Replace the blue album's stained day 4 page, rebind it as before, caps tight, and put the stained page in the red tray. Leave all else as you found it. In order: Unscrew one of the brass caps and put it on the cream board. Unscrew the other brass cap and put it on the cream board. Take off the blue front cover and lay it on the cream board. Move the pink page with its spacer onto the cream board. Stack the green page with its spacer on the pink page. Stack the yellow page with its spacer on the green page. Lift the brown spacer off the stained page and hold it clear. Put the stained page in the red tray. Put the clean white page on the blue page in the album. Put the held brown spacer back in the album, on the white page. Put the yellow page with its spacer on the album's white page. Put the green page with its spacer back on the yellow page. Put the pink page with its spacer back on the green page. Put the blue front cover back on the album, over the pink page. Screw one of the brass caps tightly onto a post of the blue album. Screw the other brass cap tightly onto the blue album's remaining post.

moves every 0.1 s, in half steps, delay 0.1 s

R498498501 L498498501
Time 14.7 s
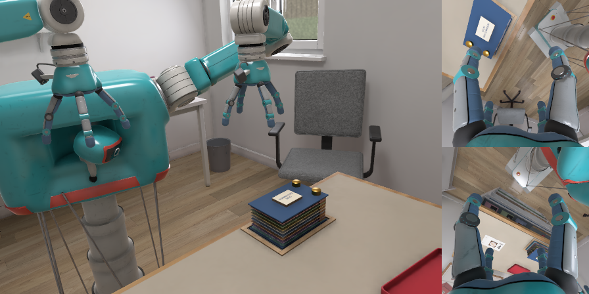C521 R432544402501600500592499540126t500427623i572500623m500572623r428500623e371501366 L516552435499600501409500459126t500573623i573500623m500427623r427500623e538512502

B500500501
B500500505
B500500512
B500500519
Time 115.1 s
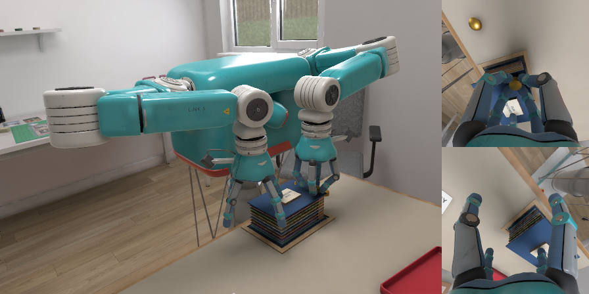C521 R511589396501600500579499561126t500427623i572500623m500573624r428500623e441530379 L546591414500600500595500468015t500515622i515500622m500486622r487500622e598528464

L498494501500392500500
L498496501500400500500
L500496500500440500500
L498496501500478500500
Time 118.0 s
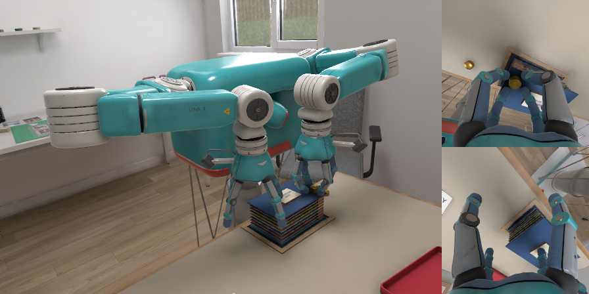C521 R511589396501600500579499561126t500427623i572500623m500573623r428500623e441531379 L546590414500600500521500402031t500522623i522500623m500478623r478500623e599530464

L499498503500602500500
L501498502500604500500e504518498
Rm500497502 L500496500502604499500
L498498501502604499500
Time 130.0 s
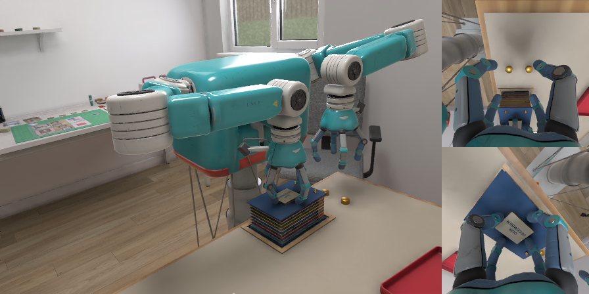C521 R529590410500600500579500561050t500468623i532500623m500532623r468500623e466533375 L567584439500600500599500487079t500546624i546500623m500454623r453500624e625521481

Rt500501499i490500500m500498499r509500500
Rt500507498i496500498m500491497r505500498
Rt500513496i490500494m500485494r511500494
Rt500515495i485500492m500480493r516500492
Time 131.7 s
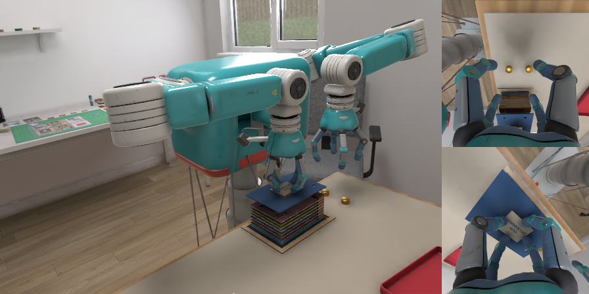C521 R528584409500600500579500561039t500474622i522500622m500526623r478500622e465530376 L567584439500600500599500487079t500546624i546500623m500454623r453500624e625521481

R452494465
R432498450
R421500440
R420502439498500501500
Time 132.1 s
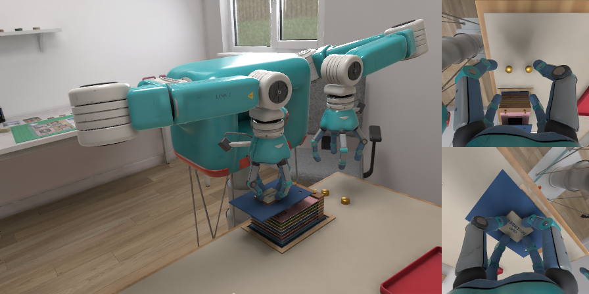C521 R517584401500600500579500561039t500474622i522500622m500526623r478500622e452530377 L567584439500600500599500487079t500546624i546500623m500454623r453500624e625521481

R420504439e403486533
R421510440e410484539
R428530448501500502500
R441552455
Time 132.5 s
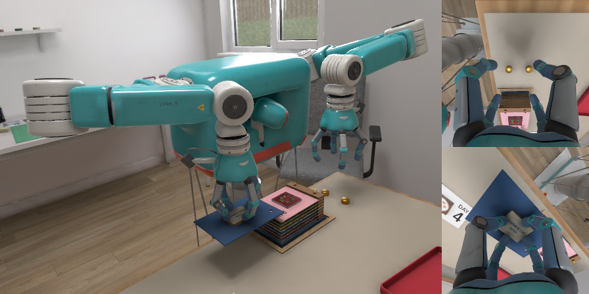C521 R500586388500600500580500561039t500474622i522500622m500526623r478500622e430527384 L567584439500600500599500487079t500546624i546500623m500454623r453500624e625521481

R459570469
R473574482
R487558491
R495534498
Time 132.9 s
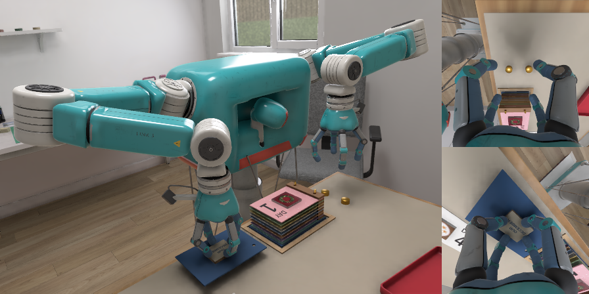C521 R491601381499600500579500561039t500474622i522500622m500526623r478500622e423530388 L567584439500600500599500487079t500546624i546500623m500454623r453500624e625521481

R499512503
hold
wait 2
R500498500t500507497i490500496m500487495r510500495
Rt500501499i499500499m500495498r501500499
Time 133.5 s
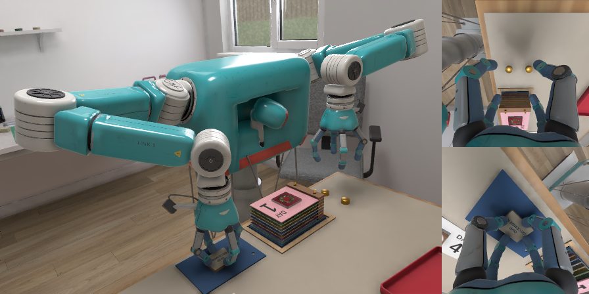C521 R491604381499600500579501561039t500474622i522500622m500526622r478500622e423532387 L567584439500600500599500487079t500546624i546500623m500454623r453500624e625521481

R498496501t500494501i509500501m500505500r491500501
R499490503t500491501i513500501m500508500r488500501
R503476505m500510501r488500501
R511462510i507500501m500506501r493500501
R529444524
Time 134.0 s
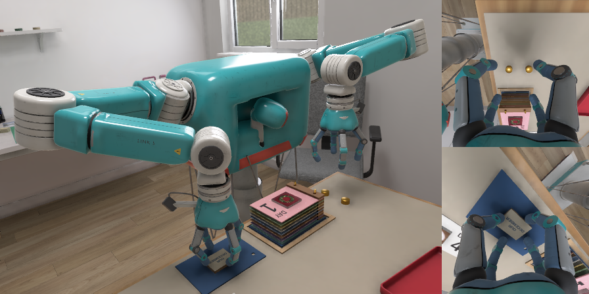C521 R492602382499600500580500561052t500467623i532500623m500532623r468500623e423532387 L567584439500600500599500487079t500546624i546500623m500454623r453500624e625521481

R549432538
R564436549
R572446559e576488468
R579464564e593494467
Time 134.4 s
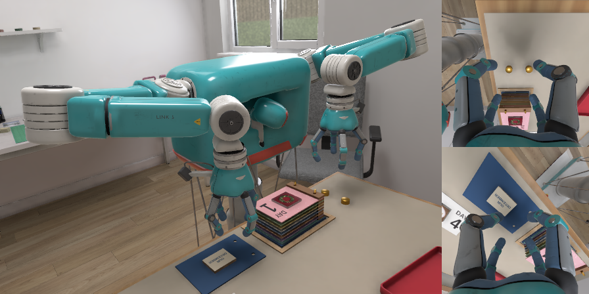C521 R502590389499600500579501561056t500465623i535500623m500535623r465500623e431530383 L567584439500600500599500487079t500546624i546500623m500454623r453500624e625521481

R583482567499500498500
R583490567
R577490563
R558492548
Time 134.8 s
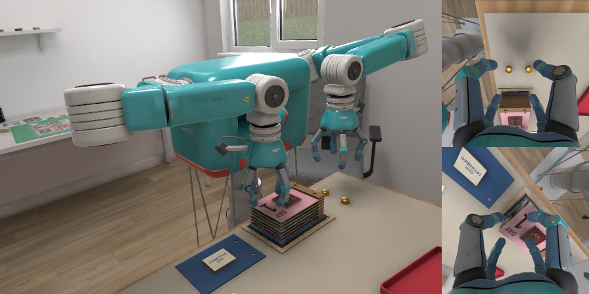C521 R520585402500600499579501561056t500465623i535500623m500535623r465500623e453530377 L567584439500600500599500487079t500546624i546500623m500454623r453500624e625521481

R537494531
R516496515
hold
hold
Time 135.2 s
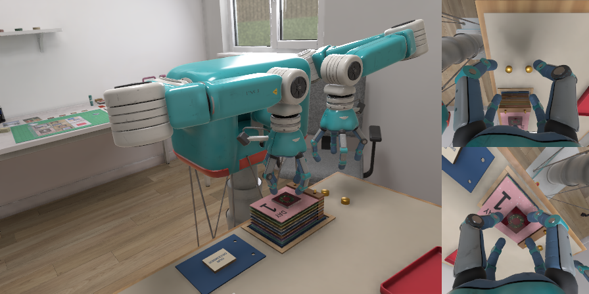C521 R529584409500600499580501561056t500465623i535500623m500535623r465500623e466530376 L567584439500600500599500487079t500546624i546500623m500454623r453500624e625521481

hold
hold
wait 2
R499508503
R500520504502500499500
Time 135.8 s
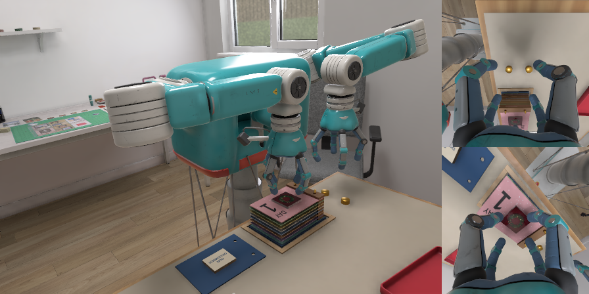C521 R529584409500600499579500561056t500465623i535500623m500535623r465500623e466530376 L567584439500600500599500487079t500546624i546500623m500454623r453500624e625521481

R502528504
R501530502
R499524503
R499514503
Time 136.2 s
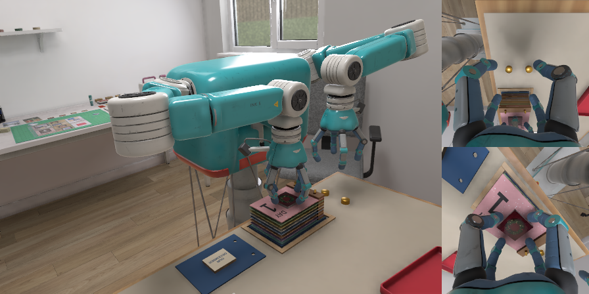C521 R529591410500600500579500561056t500465623i535500623m500535623r465500623e467534375 L567584439500600500599500487079t500546624i546500623m500454623r453500624e625521481

R498506501
hold
hold
R500496500t500508500i491500500m500492500r509500500
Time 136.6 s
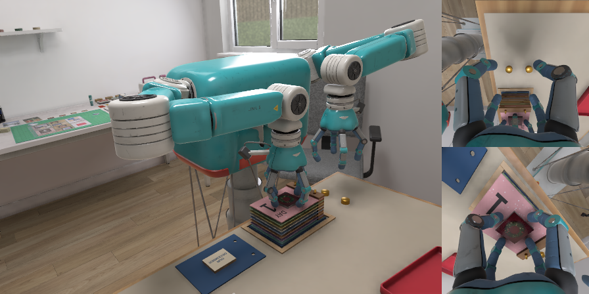C521 R529592410500600500579499561056t500465623i535500623m500535623r465500623e467535375 L567584439500600500599500487079t500546624i546500623m500454623r453500624e625521481

R503494501500498500500t500512500i488500500m500488500r512500500
Rt500512500i488500500m500488500r513500500
Rt500504499i497500499m500496499r504500499
Rt500503498i494500497m500495498r506500497
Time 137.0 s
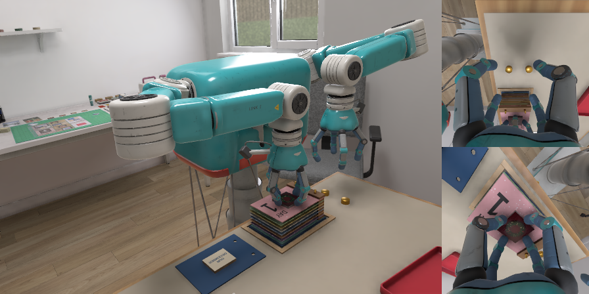C521 R530592410500600500579499562042t500473624i528500624m500528624r472500625e467535375 L567584439500600500599500487079t500546624i546500623m500454623r453500624e625521481

Rt500505497i491500496m500493497r509500496
hold
R498496501i493500497r507500497
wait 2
R499496503t500503499r507500498
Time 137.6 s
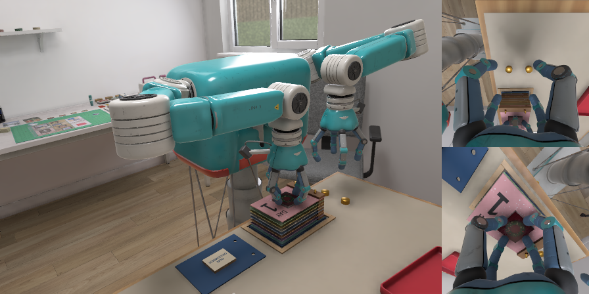C521 R530591410500600500579499561040t500474622i525500622m500526623r473500623e467535375 L567584439500600500599500487079t500546624i546500623m500454623r453500624e625521481

R501496502t500502499i494500498m500495498r506500498
Ri492500498m500494498r508500498
R500496500t500503499m500493497r509500497
R497496499
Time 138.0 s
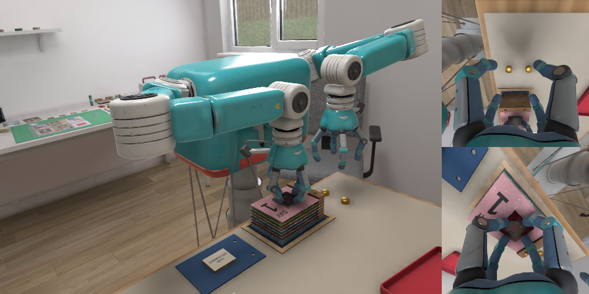C521 R530591410500600500579499561034t500476621i525500622m500524622r475500622e467535375 L567584439500600500599500487079t500546624i546500623m500454623r453500624e625521481

R497496499
R496496502i491500497m500495498
hold
R497496504
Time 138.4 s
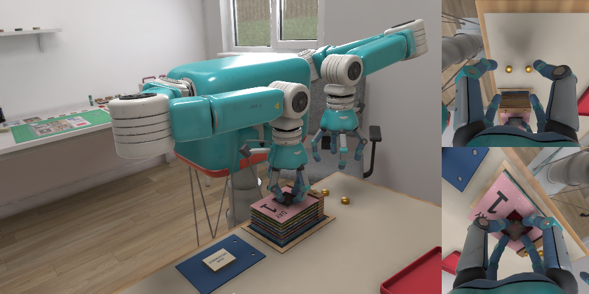C521 R530591410500600501579499562030t500479621i525500622m500523621r475500622e467535375 L567584439500600500599500487079t500546624i546500623m500454623r453500624e625521481

hold
R499494503
R501494502
R500488500
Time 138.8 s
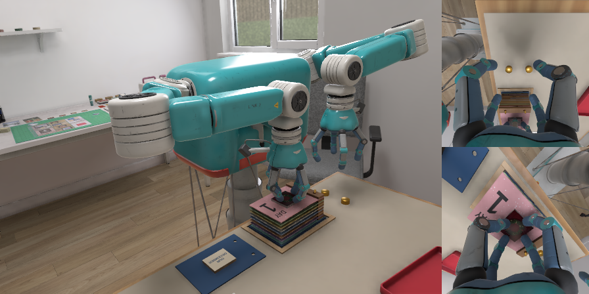C521 R530590410500600500579499561030t500479621i525500622m500523621r475500622e467534375 L567584439500600500599500487079t500546624i546500623m500454623r453500624e625521481

R498484501
R498486501
hold
hold
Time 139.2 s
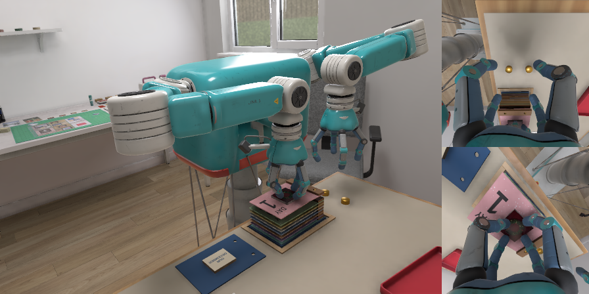C521 R530588410500600500579499561030t500479621i525500622m500523621r475500622e467533375 L567584439500600500599500487079t500546624i546500623m500454623r453500624e625521481

hold
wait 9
R501498502
hold
R501496502
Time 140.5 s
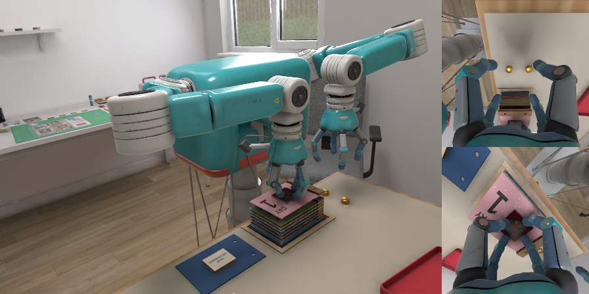C521 R530588410500600500579499561030t500479621i525500622m500523621r475500622e467533375 L567584439500600500599500487079t500546624i546500623m500454623r453500624e625521481

R500496500
R497496499
R496496500
R496494502
R497494504
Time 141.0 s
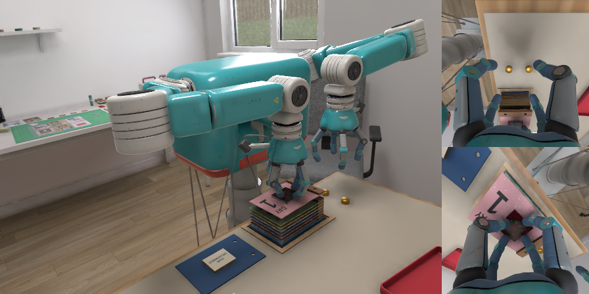C521 R530588410500600500579499561030t500479621i525500622m500523621r475500622e467533376 L567584439500600500599500487079t500546624i546500623m500454623r453500624e625521481

hold
R499496503
R501494502
R501492502
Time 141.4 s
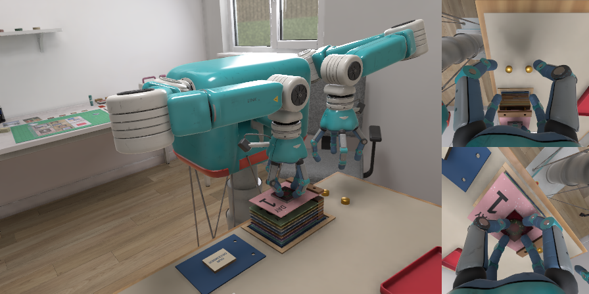C521 R530588410500600500579499561030t500479621i525500622m500523621r475500622e467533376 L567584439500600500599500487079t500546624i546500623m500454623r453500624e625521481

R500490500
R498490501
R498488501
R499486503
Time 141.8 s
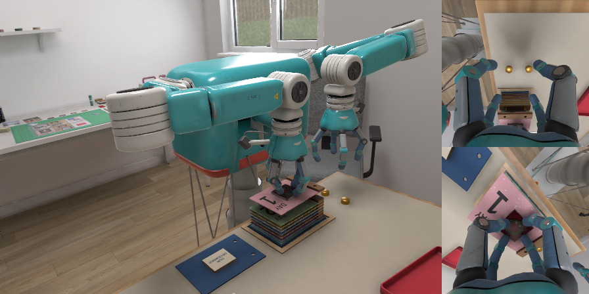C521 R530586410500600500579499561030t500479621i525500622m500523621r475500622e467532376 L567584439500600500599500487079t500546624i546500623m500454623r453500624e625521481

R499486503
R498488501
R500492500
hold
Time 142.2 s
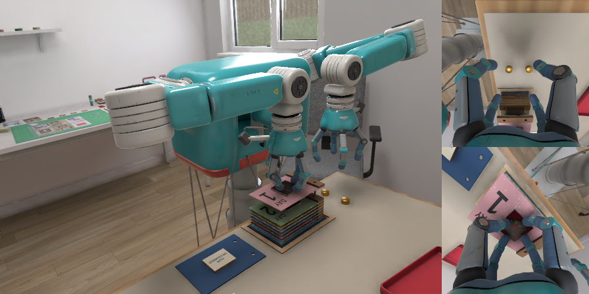C521 R530584410500600500579499561030t500479621i525500622m500523621r475500622e467531376 L567584439500600500599500487079t500546624i546500623m500454623r453500624e625521481

hold
hold
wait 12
R501496493
R503496483
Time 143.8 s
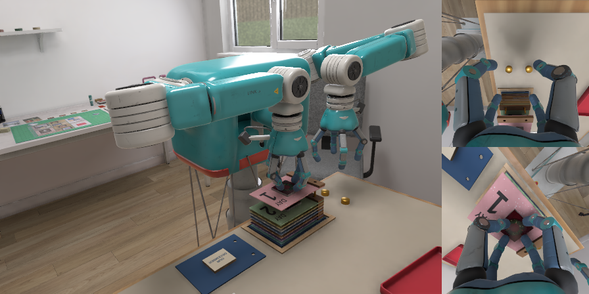C521 R530584410500600500579499562030t500479621i525500622m500523621r475500622e467531376 L567584439500600500599500487079t500546624i546500623m500454623r453500624e625521481

R509496467498500501500
R514496451e496498500
R519496438e494494501
R523496427
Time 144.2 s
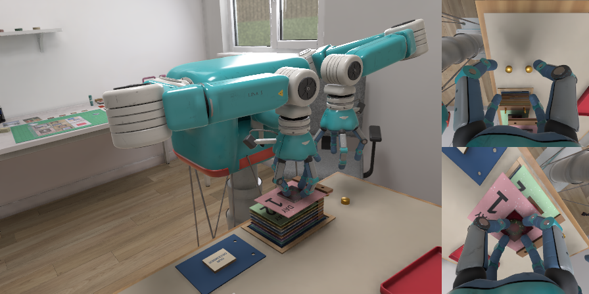C521 R532583401500600500579500561030t500479621i525500622m500523621r475500622e466531376 L567584439500600500599500487079t500546624i546500623m500454623r453500624e625520481

R524500424499502503500
R522510425
R520532435
R516550446
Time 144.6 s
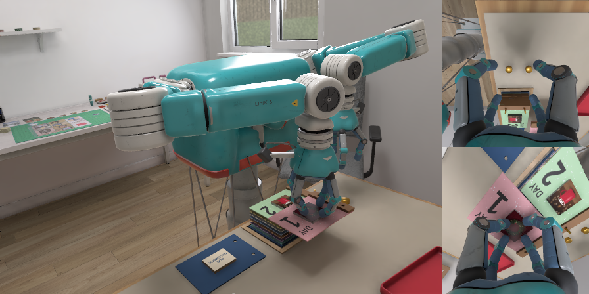C521 R537585384499600500579501561030t500479621i525500622m500523621r475500622e467532376 L567584439500600500599500487079t500546624i546500623m500454623r453500624e625521482

R512562456
R511564468
R508554479
R503542488
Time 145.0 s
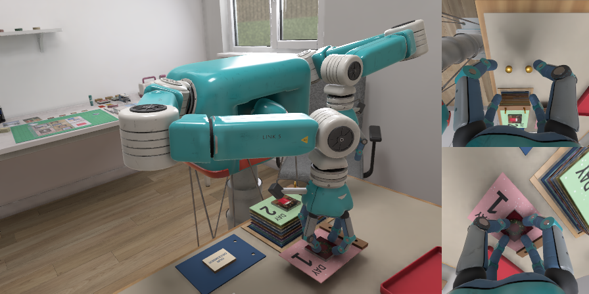C521 R540599374499600499579501561030t500479621i525500622m500523621r475500622e470540375 L567584439500600500599500487079t500546624i546500623m500454623r453500624e625521482

R500528496
R498516501
R499506503
hold
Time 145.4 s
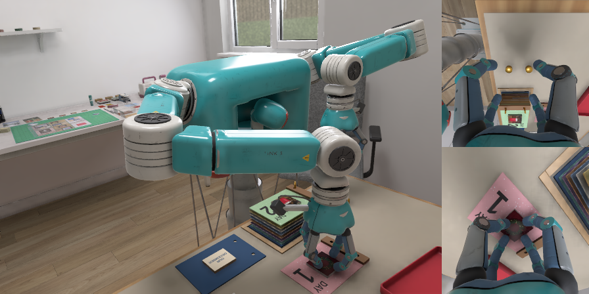C521 R541605373499600499579501561030t500479621i525500622m500523621r475500622e470544375 L567584439500600500599500487079t500546624i546500623m500454623r453500624e625521482

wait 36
Rt500499500i492500497r508500497
Rt500495502i497500499m500500499r503500499
R501496502t500490502i505500500m500508501r495500500
R499490503t500488502i510500501m500512502r490500501
R499480503t500490501i510500501r490500501
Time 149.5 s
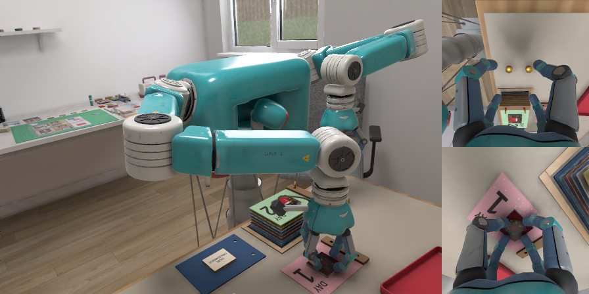C521 R541605373499600499579501561035t500475622i525500622m500524621r475500622e470544375 L567584439500600500599500487079t500546624i546500623m500454623r453500624e625521482

R496466506
R492446521i503500500
R487432537e489460501
R479434559
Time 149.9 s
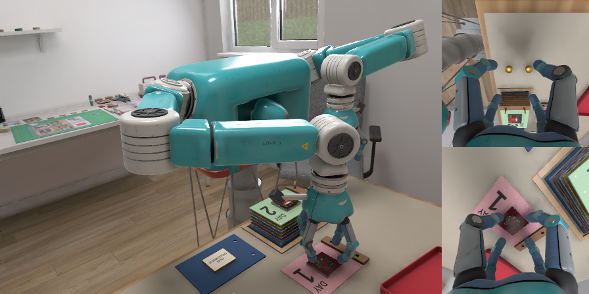C521 R540598375499600499579501561055t500465623i534500623m500534623r466500623e469540375 L567584439500600500599500487079t500546624i546500623m500454623r453500624e625521482

R475444574
R473464582502500499500
R472476589
R470482590502498499500
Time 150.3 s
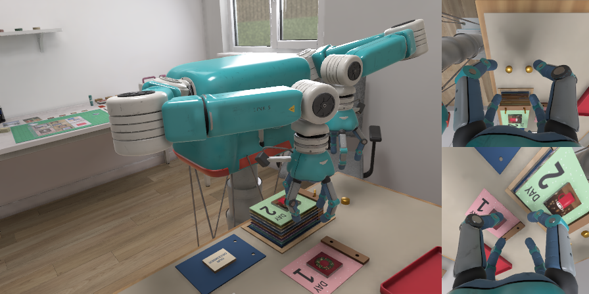C521 R535587390500600499579501561056t500465623i535500623m500534623r465500623e466533375 L567584439500600500599500487079t500546624i546500623m500454623r453500624e625521481

R473486582
R480494560e505488502
R489504536
R494504516
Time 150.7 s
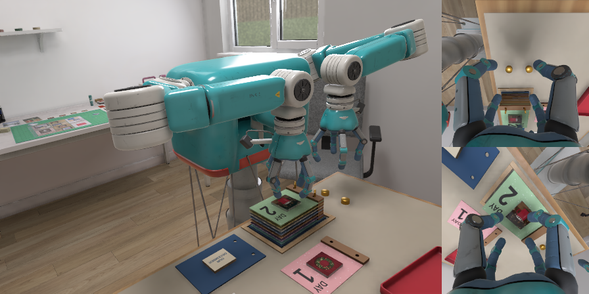C521 R530585408500600500579500562056t500465623i535500623m500534623r465500623e466531376 L567584439500600500599500487079t500546624i546500623m500454623r453500624e625521481

hold
hold
hold
R499496503499500498500
hold
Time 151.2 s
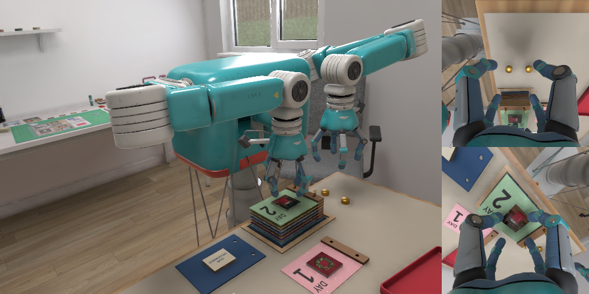C521 R529586409500600500579500561056t500465623i535500623m500534623r465500623e467531376 L567584439500600500599500487079t500546624i546500623m500454623r453500624e625521482

hold
R500498500
hold
hold
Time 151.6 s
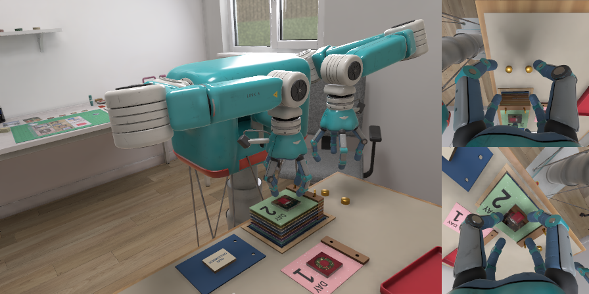C521 R529586410500600500579500561056t500465623i535500623m500534623r465500623e466531376 L567584439500600500599500487079t500546624i546500623m500454623r453500624e625521482

R499510503
R499522503500502500500
R499530503
R499532503500502500500
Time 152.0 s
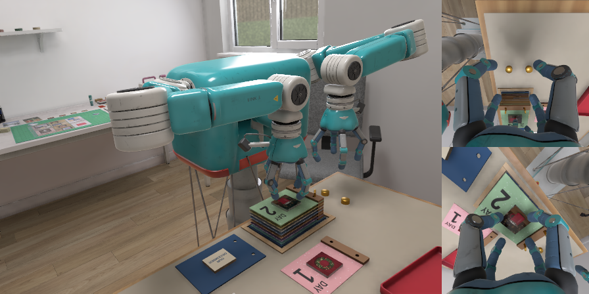C521 R530588410500600500579500561056t500465623i535500623m500534623r465500623e467533376 L567584439500600500599500487079t500546624i546500623m500454623r453500624e625521482

R499524503
R498514501
R498506501
hold
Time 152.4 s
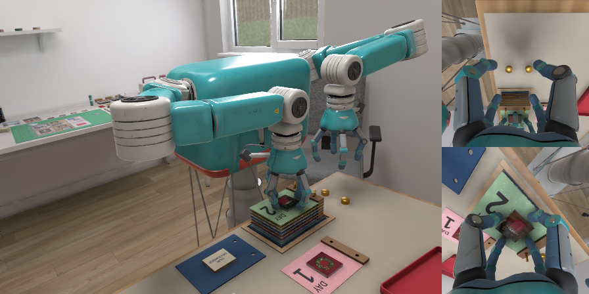C521 R530594410500600500580500560056t500465623i535500623m500534623r465500623e467536375 L567584439500600500599500487079t500546624i546500623m500454623r453500624e625521482

hold
R501496502t500508500i492500500m500492500r508500500
R501494502500498500500t500511500i488500500m500488500r512500500
R500494500t500511500i488500500m500488500r512500500
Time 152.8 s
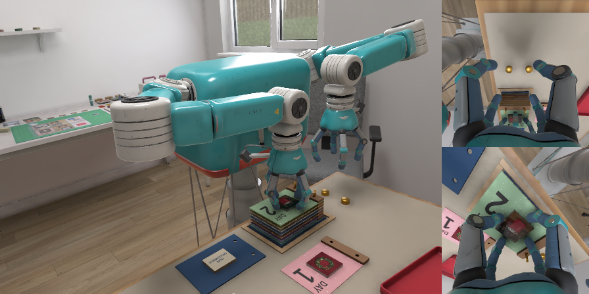C521 R530594410500600500580499560049t500469623i532500623m500531623r469500623e467536375 L567584439500600500599500487079t500546624i546500623m500454623r453500624e625521481

Rt500502500i494500500m500494500r506500500
Rt500503498i495500497m500495497r504500497
Rt500505497i492500496m500493496r507500496
Rr506500497
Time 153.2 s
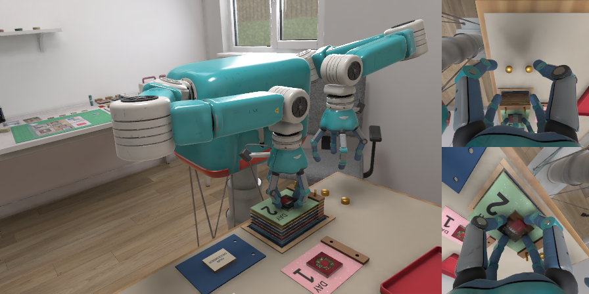C521 R530593410501600500579499561041t500472623i528500623m500527623r473500623e467536375 L567584439500600500599500487079t500546624i546500623m500454623r453500624e625521481

Ri493500498m500494498
R499496503t500505499i493500498m500494499r506500499
Rt500504499i493500498m500494498r507500498
R501498502t500503499i492500497m500492497r508500497
R501496502t500504499i491500497r509500497
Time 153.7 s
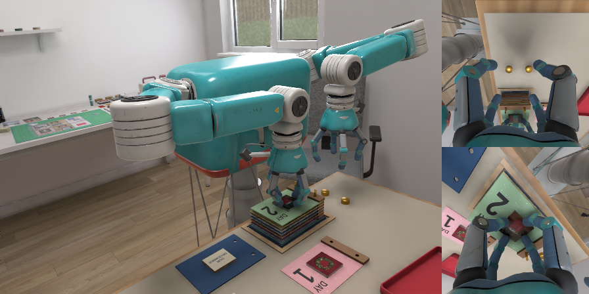C521 R530593410501600500579499561034t500477622i525500622m500524622r475500622e467536375 L567584439500600500599500487079t500546624i546500623m500454623r453500624e625521481

hold
R500496500
hold
R497494499t500501499i495500498m500495498r505500498
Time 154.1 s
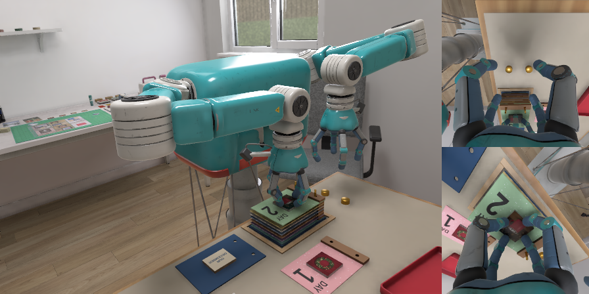C521 R530593410500600500579499561034t500477622i525500622m500524622r475500622e467536375 L567584439500600500599500487079t500546624i546500623m500454623r453500624e625521481

R496494502
hold
Ri494500498r506500498
R500496504t500503500i493500498m500493498r507500498
R499496503t500503499i492500497m500492497r508500497
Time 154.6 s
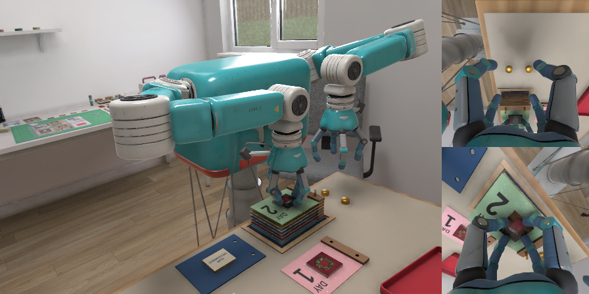C521 R530593410500600500579499561034t500476621i525500622m500524622r475500622e467535375 L567584439500600500599500487079t500546624i546500623m500454623r453500624e625521482

R500494500t500504499i491500497r509500497
R500488500t500502499i493500498m500493498r507500498
R498482501t500501499i495500498m500495498r505500498
R498480501
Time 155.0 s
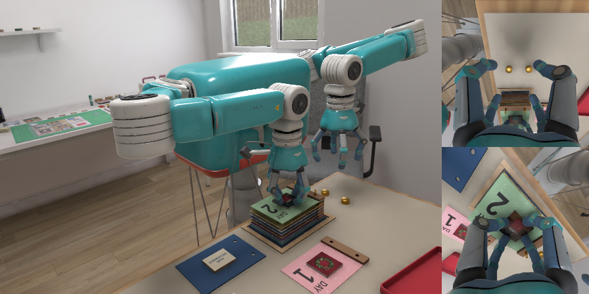C521 R530592410500600500579499561034t500477622i525500622m500524622r475500622e467535375 L567584439500600500599500487079t500546624i546500623m500454623r453500624e625521482

R498480501
Rt500502500i494500498r506500498
Ri493500498m500493498r507500498
Rt500503499i492500497m500492497r508500497
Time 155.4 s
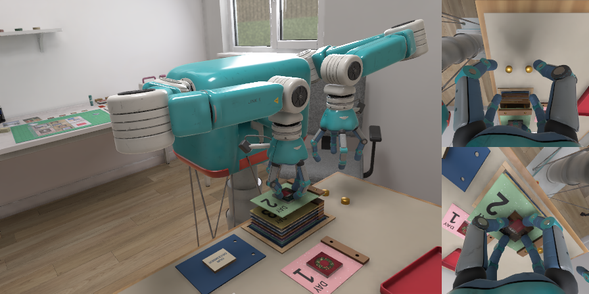C521 R530588410501600500579499561034t500476621i525500622m500524622r475500622e467533376 L567584439500600500599500487079t500546624i546500623m500454623r453500624e625521482

Rt500504499i491500497r509500497
R499496503
hold
Rt500504498
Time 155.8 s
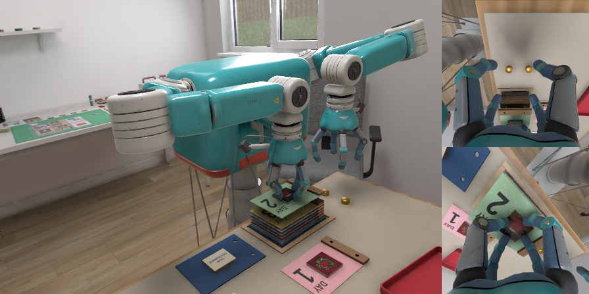C521 R530588410501600500579499561034t500477622i525500622m500524622r475500622e467533376 L567584439500600500599500487079t500546624i546500623m500454623r453500624e625521481

hold
hold
R501498502t500501499i495500498m500495498r505500498
hold
